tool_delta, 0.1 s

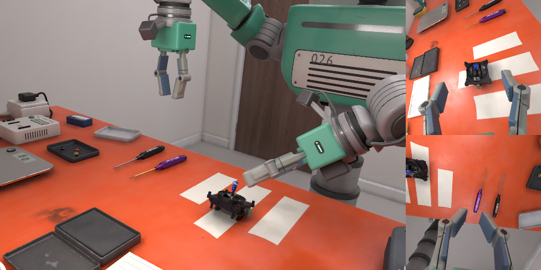R -54 128 639, 1 100 0, -77 0 64, 24. L 113 222 473, -71 63 31, 55 22 80, 87. Base. Camera 310, 2 32 95, 100 -7 0

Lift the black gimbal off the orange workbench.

R506490503500500500500 L489501510497507510500 B500500500
